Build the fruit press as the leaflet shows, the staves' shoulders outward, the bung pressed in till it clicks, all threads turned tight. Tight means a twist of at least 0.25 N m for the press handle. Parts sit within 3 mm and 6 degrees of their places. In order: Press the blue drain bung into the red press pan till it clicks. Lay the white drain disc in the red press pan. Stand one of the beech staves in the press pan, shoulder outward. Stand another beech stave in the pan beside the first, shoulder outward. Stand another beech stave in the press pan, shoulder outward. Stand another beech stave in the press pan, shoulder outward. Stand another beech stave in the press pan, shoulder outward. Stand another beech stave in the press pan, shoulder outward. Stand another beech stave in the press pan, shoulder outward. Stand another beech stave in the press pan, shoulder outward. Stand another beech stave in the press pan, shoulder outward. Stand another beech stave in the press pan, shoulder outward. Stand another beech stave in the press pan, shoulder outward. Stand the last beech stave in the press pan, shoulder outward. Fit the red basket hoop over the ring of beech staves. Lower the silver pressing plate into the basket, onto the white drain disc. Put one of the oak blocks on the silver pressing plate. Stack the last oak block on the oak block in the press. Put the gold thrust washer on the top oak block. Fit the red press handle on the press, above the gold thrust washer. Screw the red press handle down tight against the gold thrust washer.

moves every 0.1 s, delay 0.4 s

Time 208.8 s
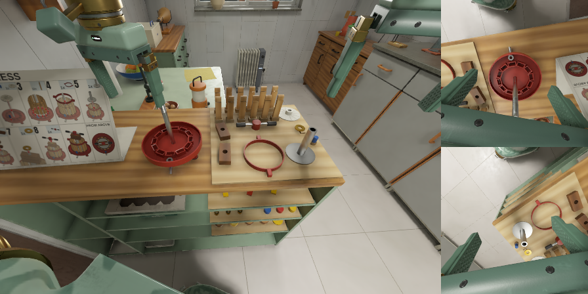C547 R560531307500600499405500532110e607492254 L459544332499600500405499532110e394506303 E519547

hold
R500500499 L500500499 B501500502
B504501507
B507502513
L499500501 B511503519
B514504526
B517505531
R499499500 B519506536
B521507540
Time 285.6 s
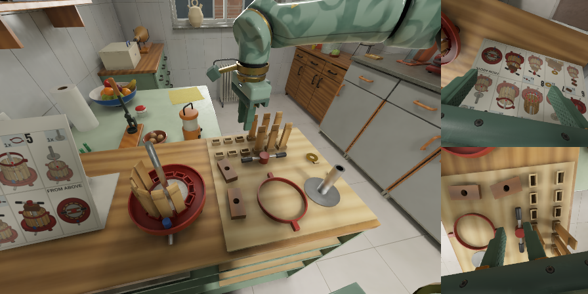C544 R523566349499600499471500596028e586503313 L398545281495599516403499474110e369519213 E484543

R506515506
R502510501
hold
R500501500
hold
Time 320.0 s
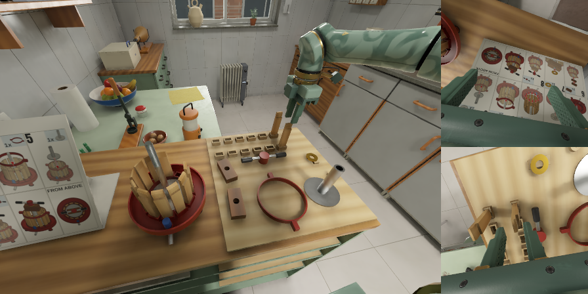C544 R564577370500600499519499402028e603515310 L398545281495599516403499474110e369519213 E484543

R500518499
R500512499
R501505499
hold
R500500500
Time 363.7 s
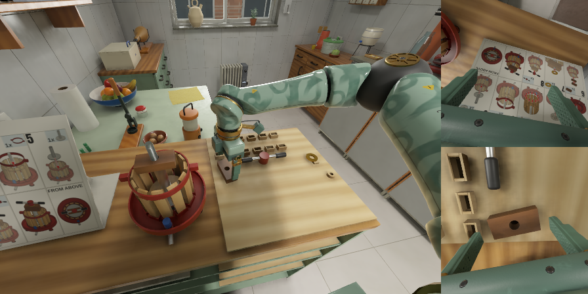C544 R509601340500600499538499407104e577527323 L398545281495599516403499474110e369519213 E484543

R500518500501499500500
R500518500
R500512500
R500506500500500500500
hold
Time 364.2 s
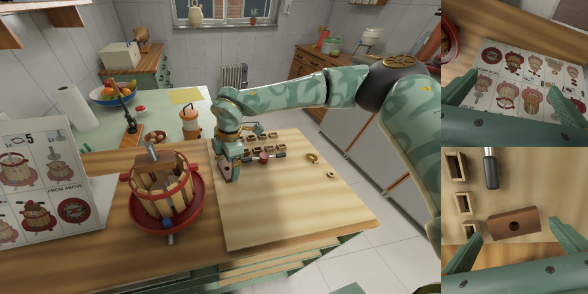C544 R509605340500600499538499407104e576529324 L398545281495599516403499474110e369519213 E484543

hold
R501499499500500500460
R501499499500500500460
R500499500500500500460
R500499500500500500490
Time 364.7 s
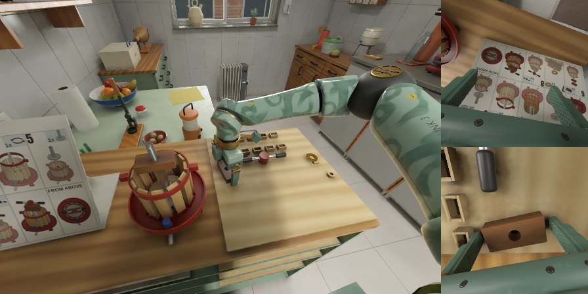C544 R509609340500600500538500408104e576531324 L398545281495599516403499474110e369519213 E484543

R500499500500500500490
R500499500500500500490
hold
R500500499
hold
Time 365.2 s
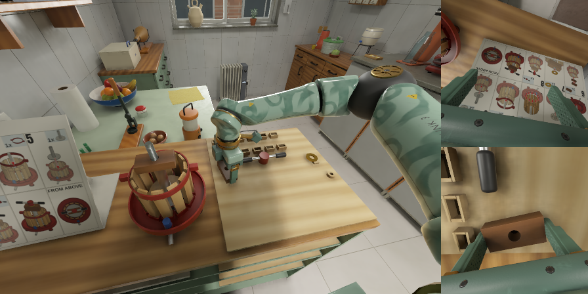C544 R509609340501600500538499408083e576531324 L398545281495599516403499474110e369519213 E484543

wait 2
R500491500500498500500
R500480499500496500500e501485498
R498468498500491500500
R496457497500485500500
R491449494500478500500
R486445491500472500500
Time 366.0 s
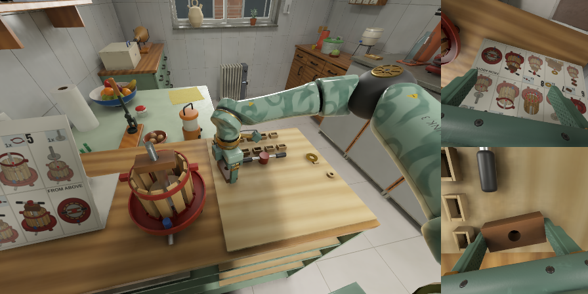C544 R509608340501600500539500408083e576530324 L398545281495599516403499474110e369519213 E484543

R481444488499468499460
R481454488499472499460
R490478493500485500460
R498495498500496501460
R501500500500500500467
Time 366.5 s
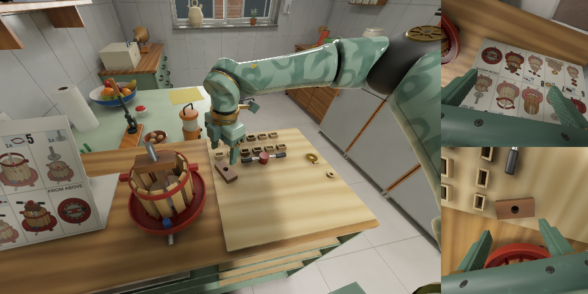C544 R505584338500600500568500427073e574516321 L398545281495599516403499474110e369519213 E484543

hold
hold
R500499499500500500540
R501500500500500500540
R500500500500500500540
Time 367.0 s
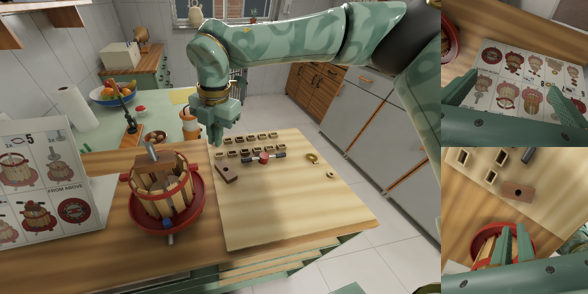C544 R500572335500600500585500447000e570509319 L398545281495599516403499474110e369519213 E484543

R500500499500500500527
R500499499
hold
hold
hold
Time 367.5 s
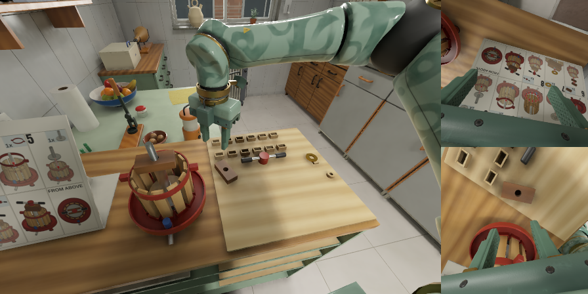C544 R500572335501600500585499447049e570509319 L398545281495599516403499474110e369519213 E484543

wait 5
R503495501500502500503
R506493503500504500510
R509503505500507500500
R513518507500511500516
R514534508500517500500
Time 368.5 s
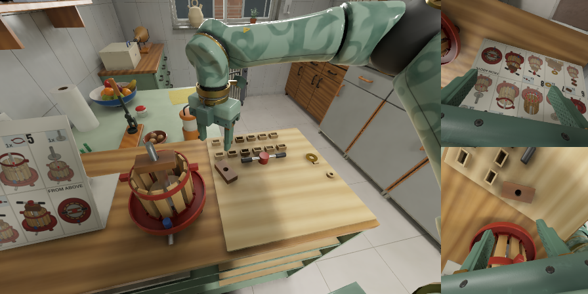C544 R500572335501600500585499447068e570509319 L398545281495599516403499474110e369519213 E484543

R512544507500521500511
R509546504500521500500
R506543502500518501500
R503533501500511501500
R501523500500504500500
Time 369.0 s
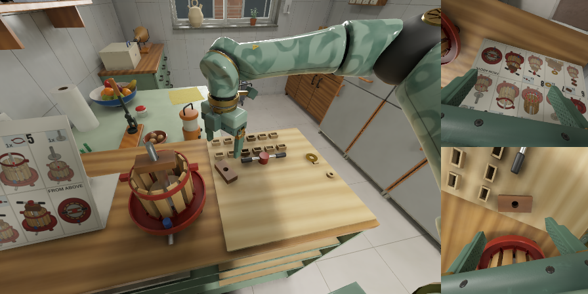C544 R506581338501600499570499429103e574513320 L398545281495599516403499474110e369519213 E484543

R500515500
R500508500
R500503499
hold
hold
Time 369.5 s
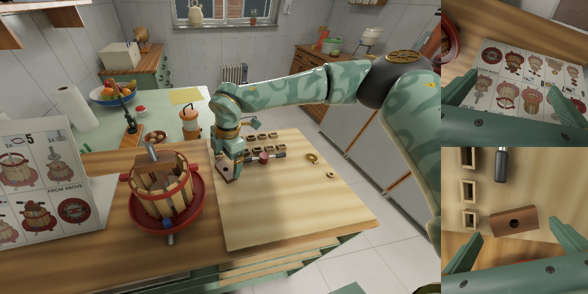C544 R508600339500600499553499415103e576525323 L398545281495599516403499474110e369519213 E484543

hold
R500510500
R500519500
R500518500
R500512500
R500506499
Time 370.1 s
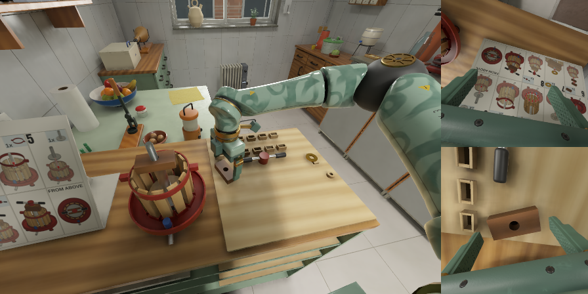C544 R508602339500600499553499415103e576527323 L398545281495599516403499474110e369519213 E484543

hold
hold
R501499500501500500460
R501499500501500500460
R500499499500500500460
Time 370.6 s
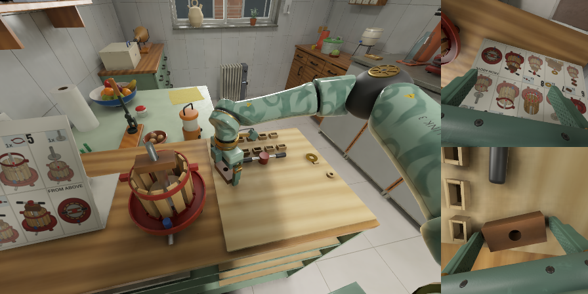C544 R508610339500600499553499415103e575531324 L398545281495599516403499474110e369519213 E484543

R500499499500500500490
R500500500500500500490
R500500500500500500490
hold
hold
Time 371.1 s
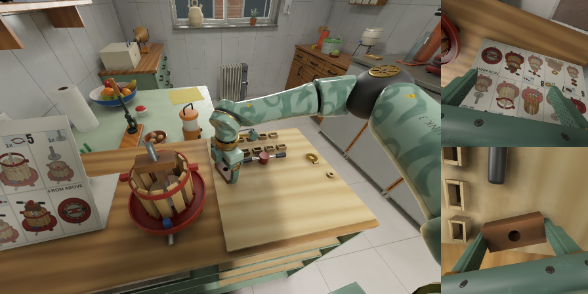C544 R508610339500600500553499415083e575531324 L398545281495599516403499474110e369519213 E484543

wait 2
R500491500500499500500
R500480499500497500500
R499467498500492500500
R496457497500486500500
R491449495500480500500
R486445491500475500500
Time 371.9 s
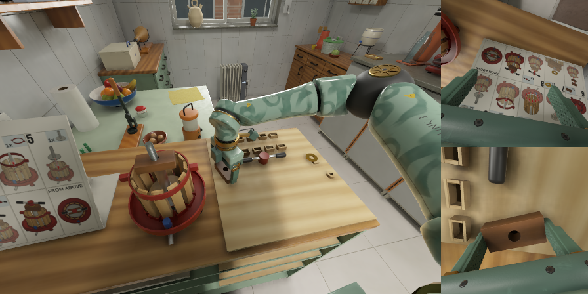C544 R508608339500600500554499416083e575530324 L398545281495599516403499474110e369519213 E484543

R482445488500472500500
R478447486499471500500
R473450484499470500500
R470453481500470500500
R466456479500471500500
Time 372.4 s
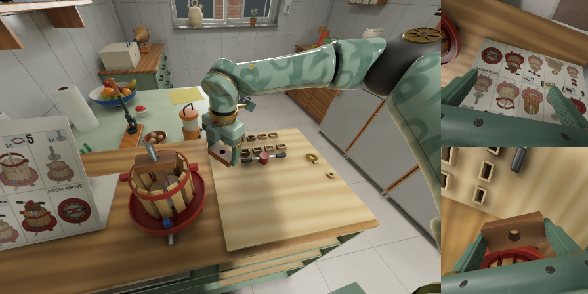C544 R504584337500600500577500436083e574516321 L398545281495599516403499474110e369519213 E484543

R463460477500472500500
R462467476500476500500
R462474476500480500500
R467483480500486501500
R474493484500492501500
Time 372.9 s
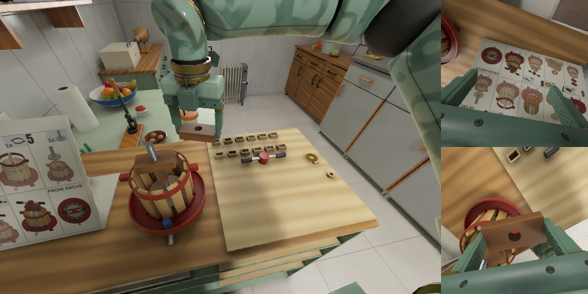C544 R488557328500600499599500488083e560501316 L398545281495599516403499474110e369519213 E484543

R484503489
R491511494
R496512497
R499508499
R500503500
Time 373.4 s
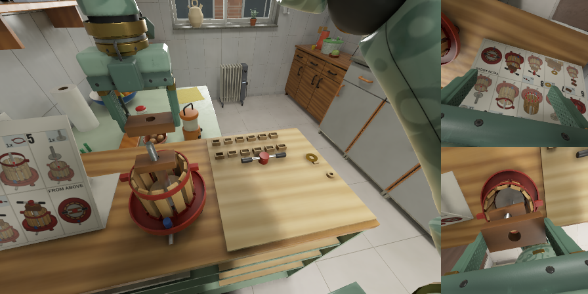C544 R470545317501600499598499521083e541494309 L398545281495599516403499474110e369519213 E484543

hold
hold
hold
hold
R501500500
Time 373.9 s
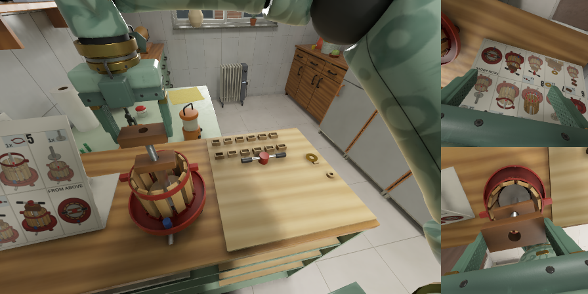C544 R467550315500600499598500521083e539497310 L398545281495599516403499474110e369519213 E484543

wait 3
R501501499501499500500
R501503499
R501504499
R500505499
R500505499
R500505499
R500505500
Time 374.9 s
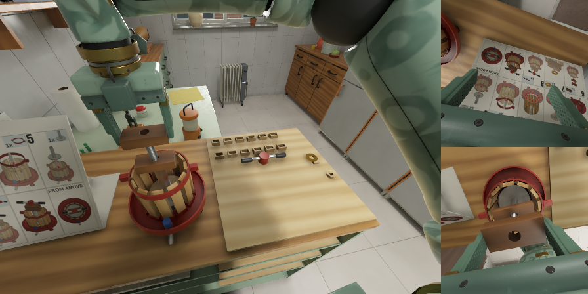C544 R467551315500600500597500522083e539497310 L398545281495599516403499474110e369519213 E484543

R501504500
hold
hold
R500499499
hold
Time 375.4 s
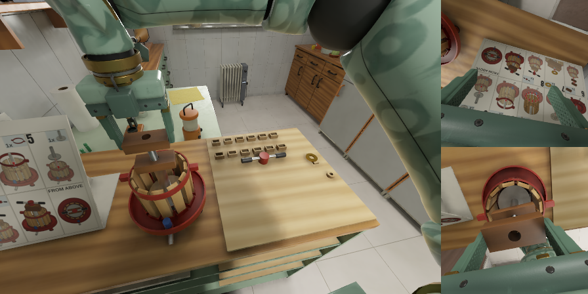C544 R467554315500600500598500522083e539499311 L398545281495599516403499474110e369519213 E484543

R500503499500500499500
R500511500
R500516500499500500500
R501517500
R501514500
R500509499
R500505499500500500515
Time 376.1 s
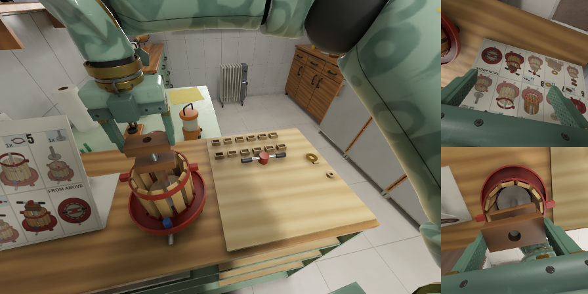C544 R467556315501600500598499522083e539500312 L398545281495599516403499474110e369519213 E484543

hold
hold
hold
hold
hold
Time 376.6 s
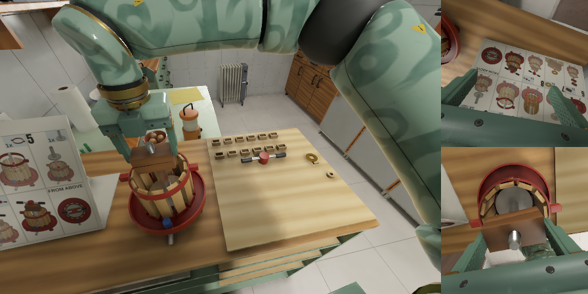C544 R467563315501600499598499522094e539504314 L398545281495599516403499474110e369519213 E484543

R500489500
R502479501
R512474504501500500500
R525475508501500500496
R541481513
R553489518499500500496
